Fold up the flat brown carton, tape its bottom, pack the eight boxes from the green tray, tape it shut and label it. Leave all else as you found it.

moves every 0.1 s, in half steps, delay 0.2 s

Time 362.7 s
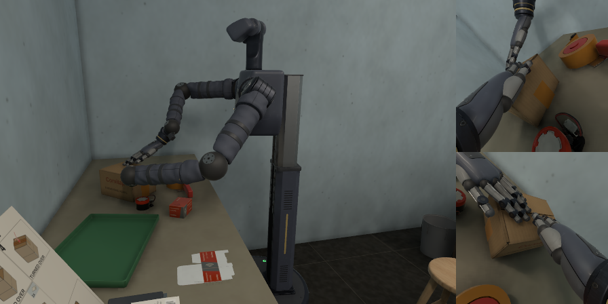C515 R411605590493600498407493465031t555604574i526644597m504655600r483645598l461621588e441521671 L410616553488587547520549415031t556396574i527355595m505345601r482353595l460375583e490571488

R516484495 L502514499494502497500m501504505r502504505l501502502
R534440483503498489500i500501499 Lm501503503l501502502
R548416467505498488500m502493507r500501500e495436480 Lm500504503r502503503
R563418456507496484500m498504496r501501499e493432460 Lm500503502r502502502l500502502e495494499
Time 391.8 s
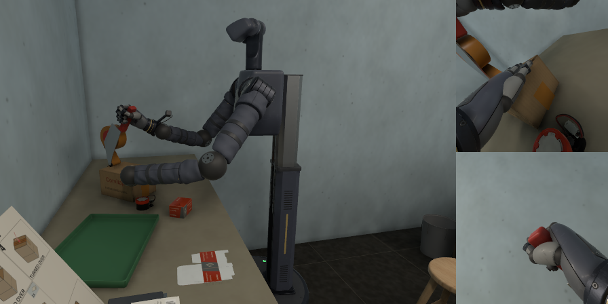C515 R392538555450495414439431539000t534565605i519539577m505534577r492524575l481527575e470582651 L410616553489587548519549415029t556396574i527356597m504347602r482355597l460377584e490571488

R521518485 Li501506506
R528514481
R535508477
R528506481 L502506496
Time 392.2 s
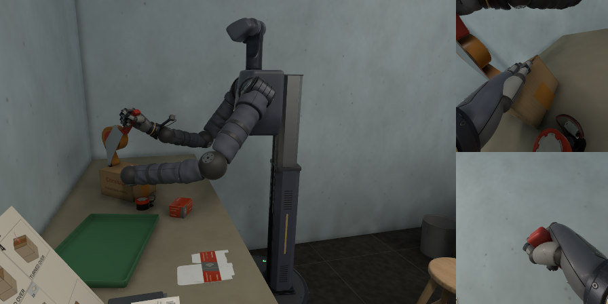C515 R397541552450495414442428538000t534565605i520539577m505534577r492525575l481528576e472583651 L410616553488587548519549415029t556396574i527357597m504347602r482355598l460378585e490570488

R513504490498500497500 L502486496l500501502
L494476485494500497500i501506506m501503503l500501502
L480478461489500497500m501500500r501500500l499499499
L470484441486498496500i500497498m500498498r501498498
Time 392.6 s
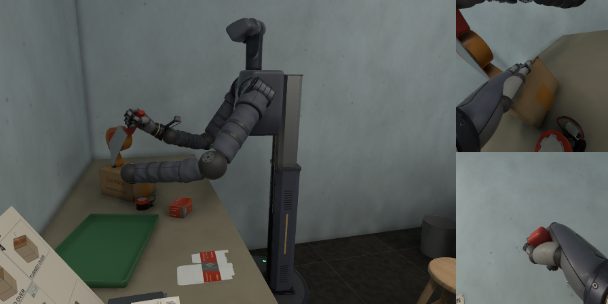C515 R402542549450496414442427537000t534565605i520539577m505534577r492525575l481528576e474585649 L410613552490588546520547414025t556396574i527362602m505349605r482358600l461379587e490569486

L468486433489498497500i499495495m499497497r500497497
L472494440490500499500i499495495r500498498
L479506459492500498500
L487518478
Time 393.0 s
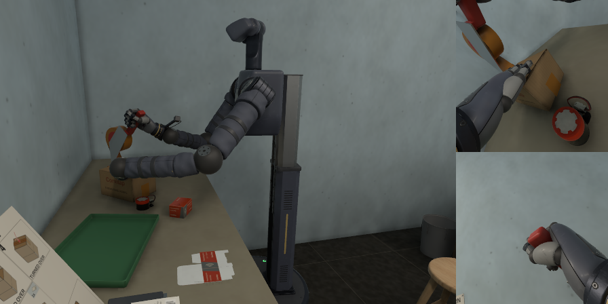C515 R402542549450496414442427537000t534565605i520539577m505534577r492525575l481528576e474585649 L404610538491592538521539411029t556396574i527358598m504347602r482355598l460378585e486564484

L495524491
R507504496 L499522498e497500502
R524504486 Le499498498
R538504478
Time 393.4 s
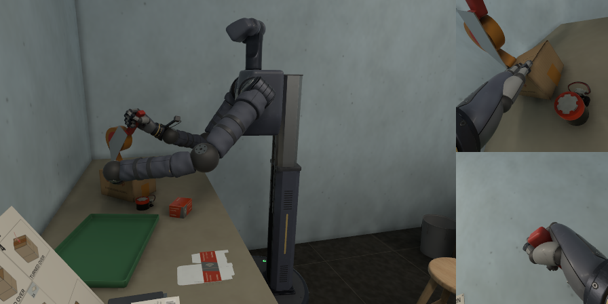C515 R402542549450496414442427537000t534565605i520539577m505534577r492525575l481528576e474585649 L402613536491592537521538410031t556396574i527356596m504345600r482354597l460378585e484563486

R541502476 Li500502502m500503504r500502502
R540502477 Lm500504504
R540504477 Lr500503503
R541502476 Li500503503m500504505
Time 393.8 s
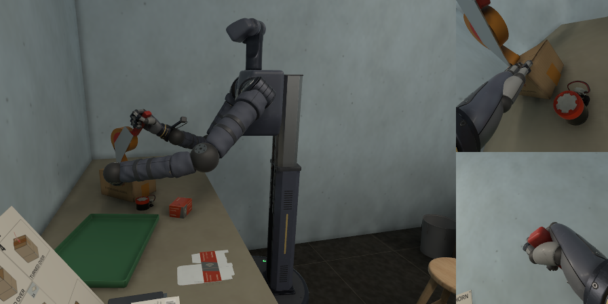C515 R411542544450496414442427537000t534565605i520539577m505534577r492525575l481528576e479588645 L402614536491592538521539410031t556396574i527355595m504345600r482354596l460378585e484563486

R540502477
R540502477 Li500503503m500504505r500503503
R541504476 Lr500503504
R540502477e516504484 L502510499495500499500i500503503
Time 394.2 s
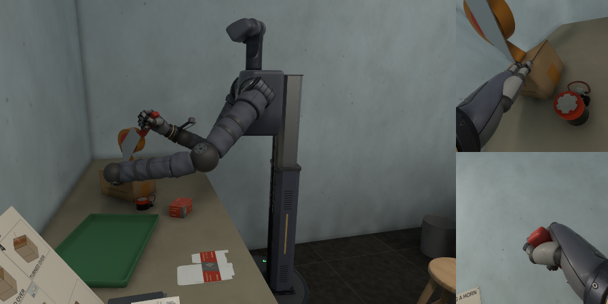C515 R420542539450496414442427537000t534565605i520539577m505534577r492525575l481528576e484590641 L402614536491592538521539411030t556396574i527356595m505345600r482355596l460378585e484563486

R540502477e502498487 Li500503504m500505505
R540502477e492496491 Lr501503503
R538502478498500497500e489494490 Lm500505506
R535504477500500500500e490494492
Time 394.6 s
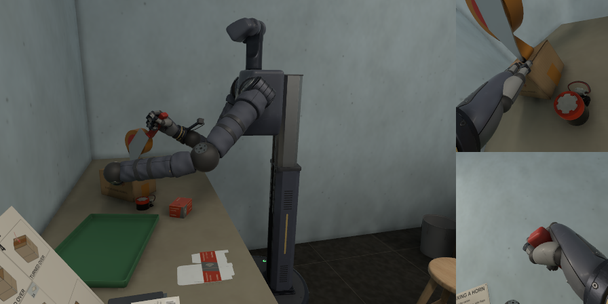C515 R430542534450496414442427537000t534565605i520539577m505534577r492525575l481528576e484590639 L402614536490592538521539410030t556396574i527356596m505346601r482355597l460378585e484563486

R532508479503498505500e496498493
R528508484505498509500e500500496
R526508485505500513500e501500497
R524508486506500515500e498498497 Lm499505505
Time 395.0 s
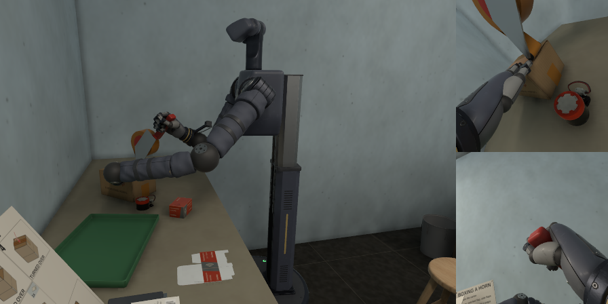C515 R437543530451496413445424535000t534565605i520539577m505534577r492525575l481528576e482589638 L402614536490592538521539411030t556396574i527356596m505346601r482355597l460378585e484563486

R526504485509500516500e495496499 Li500504504r500503503
R521504488508500514500 Lm499506506
R510502494 Lr501503504
L502512499r501503504
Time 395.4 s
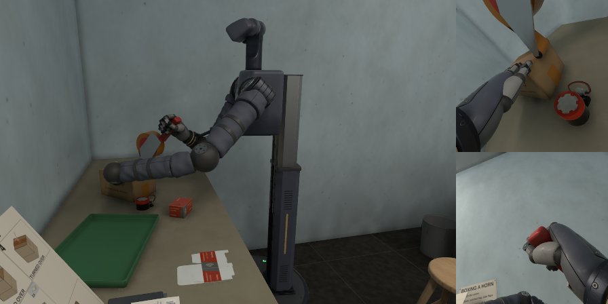C515 R443545527451494413454417531000t535565605i520539577m505533576r492525575l481527575e482589638 L402614536490592538521539411029t556396574i527357597m504346601r482356598l460378585e484563486

R500498500504500502500 Lr501502503
Li500504504m499506506
hold
R502502496505500504500 Li500504505r500501502
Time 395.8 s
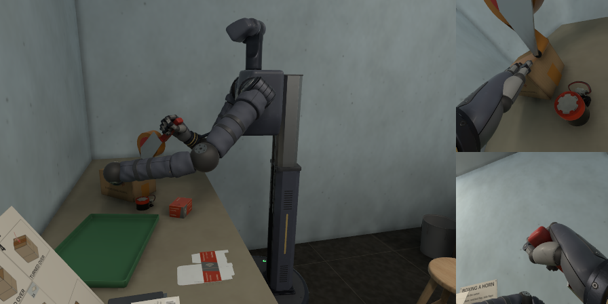C515 R443545527451494413455416531000t535565605i520539577m505533576r492525575l481527575e482589638 L402613536490592538521540411029t556396574i527357597m504346601r482355598l460378585e484563486

R513506490503500510500e480490498 Lm499506507
R522508487503502512500e469482495 Lm499507507
R522510487503502512500e469480490 Li499503504m499506507r501502503
R521512488503502512500e476484491 Lr501501501
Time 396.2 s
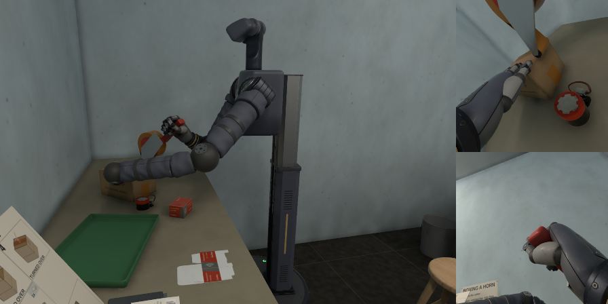C515 R446546525451492413459414531000t535565605i520539577m505533576r492525575l481527575e479587637 L402613536490592539521540411029t556396574i527357597m504347602r482356599l460378585e484563486

R515518489503502510500e489492493 Li500502503
R509522492504500507500e498498497 Li500503504r501500500
R507528496506500506500 Li500503503r500501500
R503528498 Li500503504
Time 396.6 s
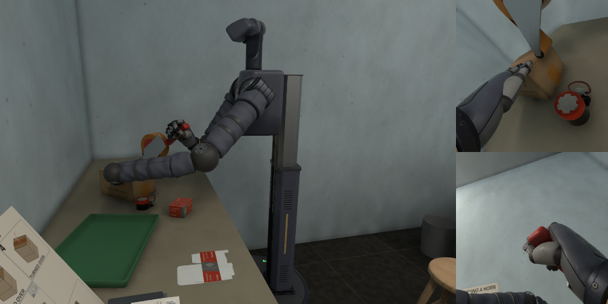C515 R450550523450489414465412532000t535565605i520539577m505533576r492525575l481527575e476585635 L402614536490592539521540411030t556396574i527356597m504346602r482355598l460378585e484563486

R502530499 Li500502502
R502524499 Lr501502502
R498510501504500502500 Lm499507507r501503503
R497500499
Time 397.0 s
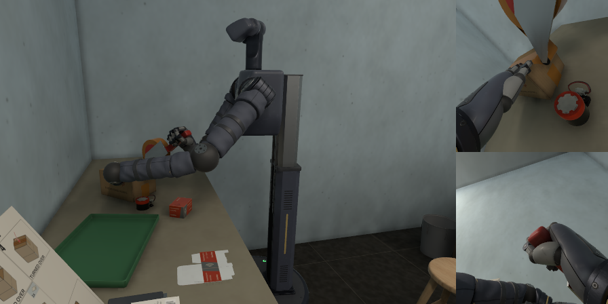C515 R451555522450489414466411531000t535565605i520539577m505533576r492525575l481527575e477586635 L402614536490592538521540411030t556396574i527356597m504346601r482355597l460378585e484563486

Li499503503r501503503
Lr501503503
R498500501504500507500 Li500504503
R497502502507498512500 Lm499507507r501503503
R493504504510496517500
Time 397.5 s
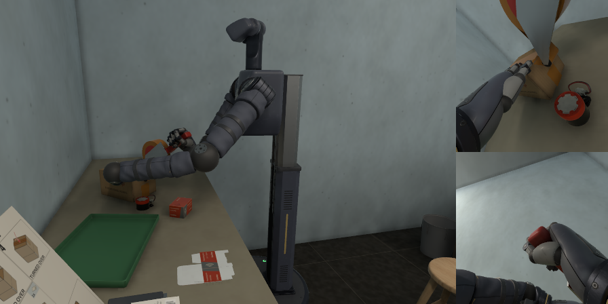C515 R451556522450489414466411531000t535565605i520539577m505533576r492525575l481527575e477586635 L402613536490592538521540411029t556396574i527357597m504347602r482356598l460378585e484563486

R493504504510496517500 Li500502502
R494502501508496518500
R494502501509496520500
R493502504510498517500 Li500501502r501502503
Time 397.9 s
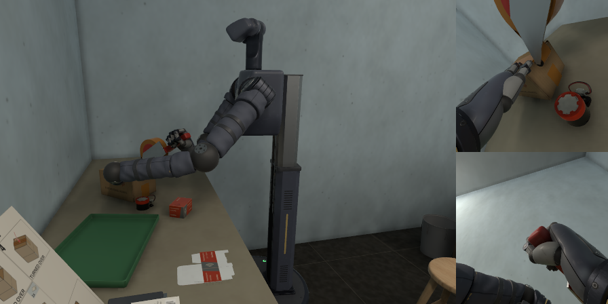C515 R450557523453488413475407527000t535565605i520539577m505533576r492525575l481527575e474584638 L402613536490592538521540411029t556396574i527357597m504347602r483357598l460378585e484563486

hold
Li499502503
Rl501500497 Li499503504m499507508r500501502
hold
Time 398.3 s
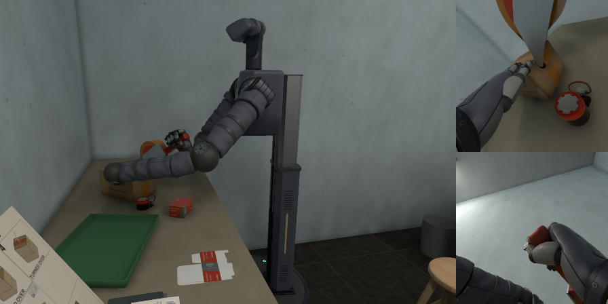C515 R450557524455487412482404523000t535566604i520539577m505533576r492525575l481527574e470582639 L402613536490592538521540411029t556396574i527357596m504347602r483356598l460378585e484563486

R499500498504498507500l502500496
R502500499507498512500m500501496r500500497
R502500499510498517500r500501496 Li500503503r501502502
R500502500509496520500
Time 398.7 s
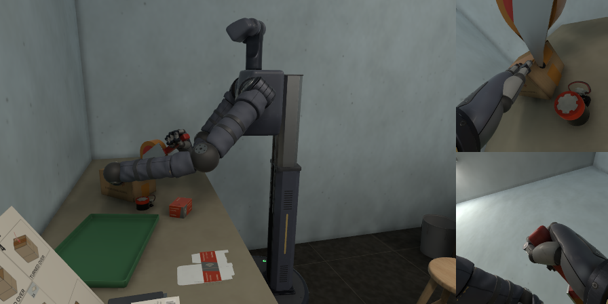C515 R450557523456486411484404523000t535566604i520539577m505533576r492525575l481527573e470581639 L402613536490592538521540411029t556396574i526357597m504346602r482355598l460378585e484563486

R498502501508496518500
Lr501500500
Lm500507507
hold
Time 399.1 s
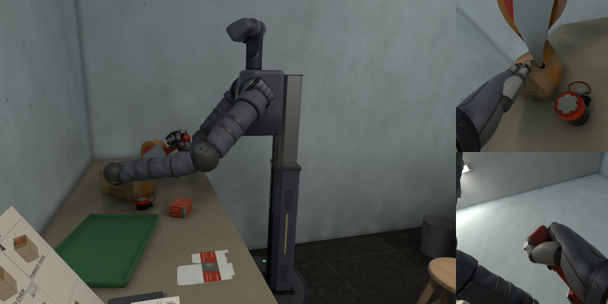C515 R451557523459485410492402520000t536566604i520539577m505533576r493525574l482527572e467580640 L402613536490592538521540411029t556396574i527357597m504346602r482356598l460378585e484563486

hold
R497502499509498516500
R500504500513496522500
hold
R494500501507498512500
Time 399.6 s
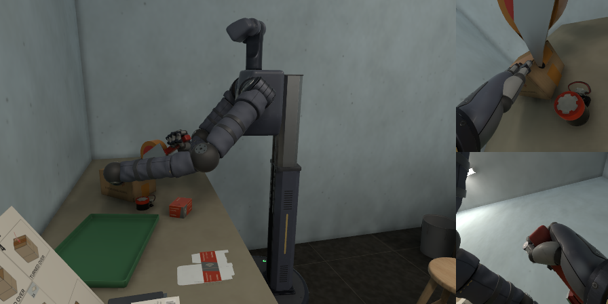C515 R451558523460485410496402518000t536566604i520539577m505533576r493526573l482527572e467579640 L402613536490592538521540411029t556396574i527357597m504346602r482355598l460378585e484563486

R494500501m500501496
hold
R494502501m500502496
R492512502 Li500503503
R493522504509498511500 Lr501501500
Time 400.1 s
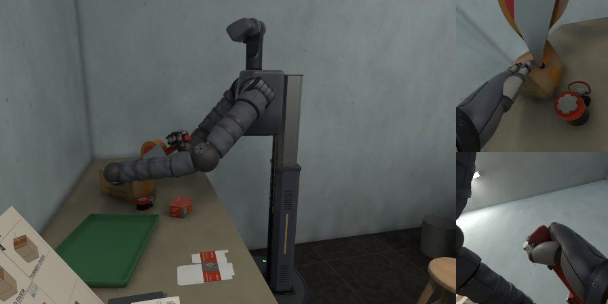C515 R452558523461485409498402517000t536566604i520538577m505534575r493526573l482527572e466578640 L402613536490592538521540411029t556396574i527357597m504346602r482355598l460378585e484563486

R493526504 Lm499508508
R490526503507498512500
R492526502508498514500 Li501503504m500508508r501500500
R494522501 Lr500499500
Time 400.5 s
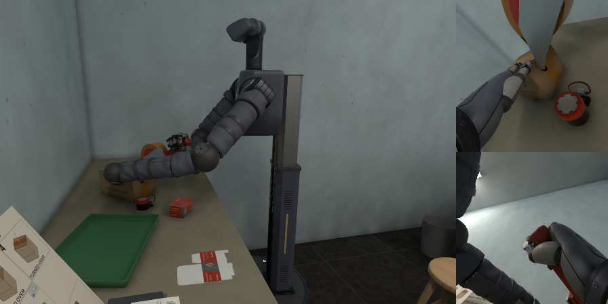C515 R452562523461485409499401517000t536566604i520538577m505534575r493526573l482527572e466579640 L402613536490592538521539411029t556396574i526357597m504346602r482355597l460378585e484563486

R504510495504500502500
R515494489500502493500 Lr500501502
R523476484498502489500 Li501503503r500501501
R528466481499502491500 Lm500508509
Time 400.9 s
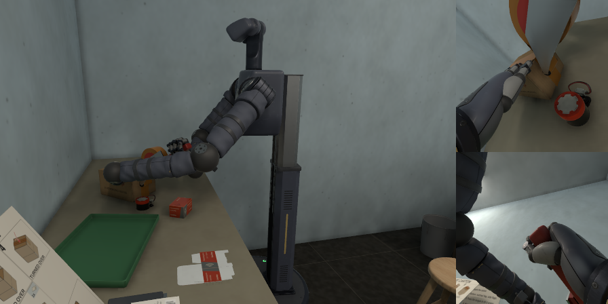C515 R453565522460485409497402518000t536566604i520538577m505534575r492526573l481527572e469580638 L402614536491592538521539411030t556396574i527356597m504346601r483354596l460378585e484563486

R528458484501500495500
R524450486501500497500 Lm501508509
R521442488502500499500 Lm501508508r500501501
R517436490502500499500
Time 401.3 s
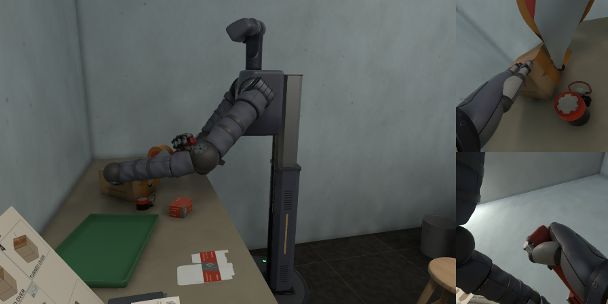C515 R458557519458486410490403520000t536566604i520538577m505534575r492526573l481527572e472582635 L402614536491592538521540411030t556396574i527356597m504346602r482355597l460378585e484563486

R513426495502500499500
R507416496502500499500 Li501503504
R503410498502500499500e494492482 Lm501508509r500501501
R502416499499500498500e476478479
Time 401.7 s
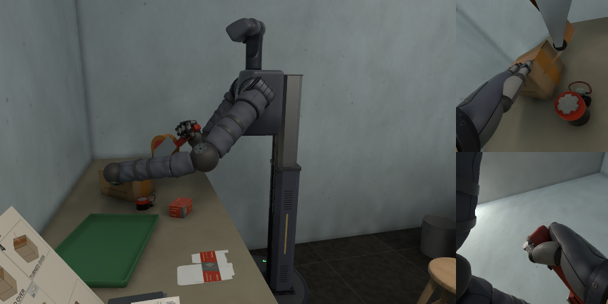C515 R462545517457486411487403522000t536566604i520538577m505534575r492526573l481527572e473582633 L402614536490592538521540411030t556396574i527356597m504346601r482355597l460378585e484563486

R502448499e475476485 Li501504504m501509509
Re488488495 Lr500501502
R498498501504500502500
Li500503503
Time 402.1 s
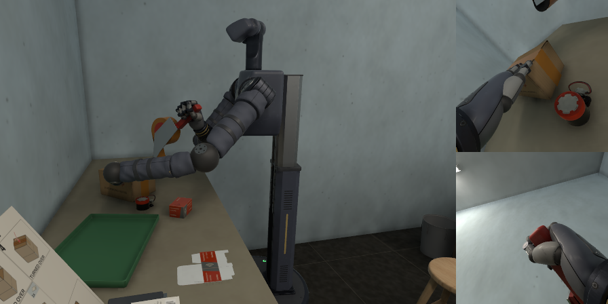C515 R462528517457485411485404523000t536566604i520538577m505535575r492526573l481527572e469579630 L401613536490592539522540411029t556396574i527357597m505347602r482355597l460378585e484563486

Lm500508508r499500500
R495494499504500500500e495494499
R467466499514506487500e475476494 Lr500501500
R442438504525514476500e450452490 Lr500501500
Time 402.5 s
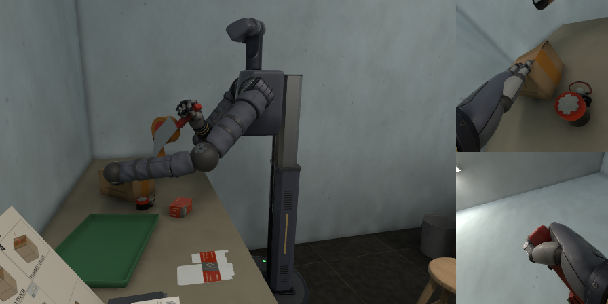C515 R462528517457485411485404523000t536566604i520538577m505535575r492526573l481527572e469579630 L401613536490592538522540411029t556396574i527357597m504347602r482355598l460378585e484563486

R448452542536516467500e443450517
R470490583546516459500e445456548 Lr501501501
R493532595552512458500e462472554
R511560586555508459500e483488542
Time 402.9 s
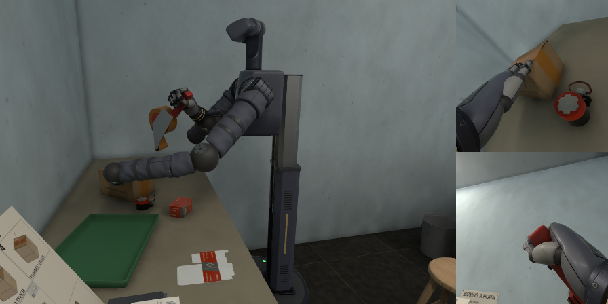C515 R452520523449512415466406508000t536566604i520538577m505535576r492526573l481527572e459570634 L401614536491592539521540411030t556396574i527356597m504346601r482355597l460378585e484563486

R519578572555504459500e494500534 Lr501501502
R525588562553500460500e496502528
R524592560551496461500e499506533
R522594561550490459500e501506541
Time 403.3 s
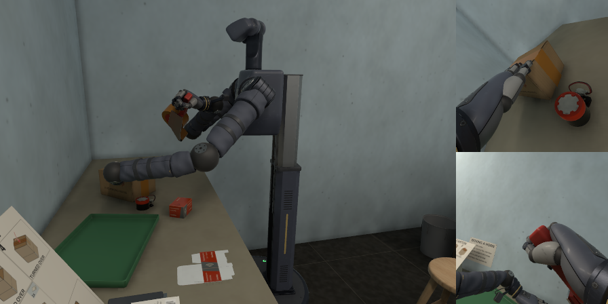C515 R455535541457556430438425478000t536566604i520538577m505535576r492526574l481527572e457570643 L402613536490592538522540411029t556396574i527357597m504347602r482355598l460378585e484563486

R521598555547486458500e501506550
R515604545546482459500e499502554 Lr501501501
R506610529546476459500e511512547
R498614513541472460500e515514538
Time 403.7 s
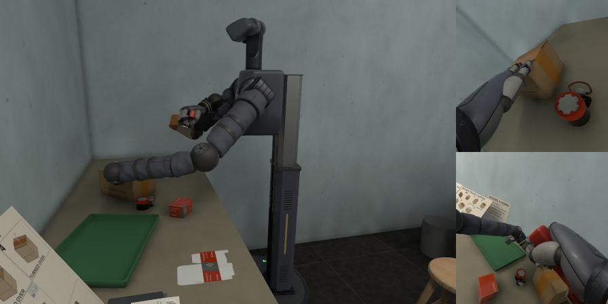C515 R461558555485585450424458451000t536566604i520538577m505535576r492527574l481528573e459572655 L402613536490592538522539411029t556396574i527357597m504347602r482355598l460378585e484563486

R497618502531476466500e514510531
R495618499524482474500e513512527 Li500502503m501509509
R496620498517488485500e523520524
R499618498e533526525 L503512498
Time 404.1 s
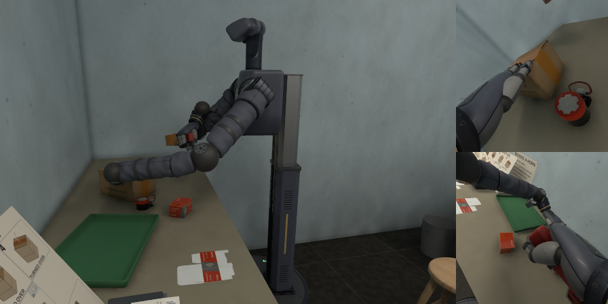C515 R463584558517595472428493431000t536566604i520538577m505535576r492527574l481528573e464575663 L401613536490592538522540411029t556396574i527357597m504347602r482355598l460378585e484563486

R500602500e534524519 Li500503503r501501501
R500584500e529520513 Li500504504
R497572499e523516507 Li500503503
R499564498504500502500e519514505 Li500502502
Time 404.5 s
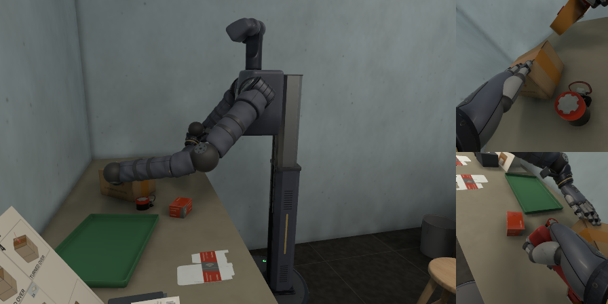C515 R463606558523594477431500428000t536566604i520538577m505535576r492527574l481528573e470579666 L401613536490592538522540411029t556396574i527356597m505347602r482355598l460378585e484563486

R499550498e514512501
R499536498e510508501 Lm500508509
R500528500e507506500 Lr501500500
R500524500e506506499
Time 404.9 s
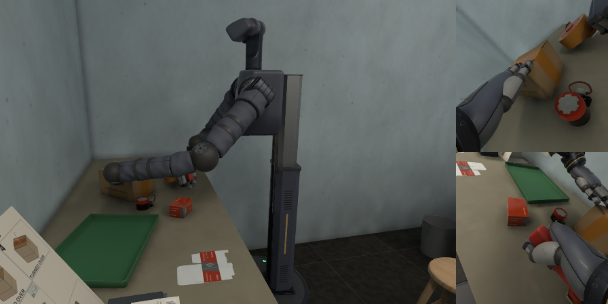C515 R462622558523594477431499428000t536566604i520538577m505535576r492527574l481528573e475583668 L401613536490592538522540411029t556396574i527357597m505347602r482355598l460378585e484563486

R498514501e503504498 Lm500508508
Re499500498 Lm500509509r501501501
R499498498
hold
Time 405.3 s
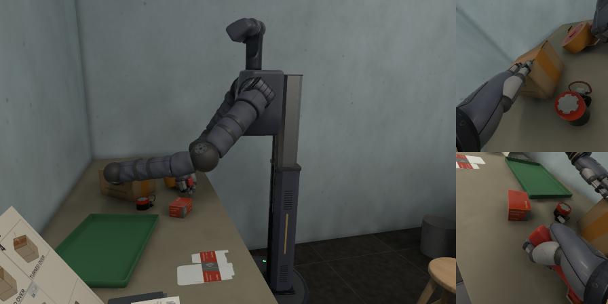C515 R463626558523595477431499428000t536566604i520538577m505535576r492527574l481528573e476584668 L402613536490592538522540411030t556396574i527356597m504346602r483355597l460378585e484563486

Li500503503
hold
R500500500499500498500t498507496i500499496m500500498r500500498l501500498
Rt500501500i500500499m500500499r500500499l500500499
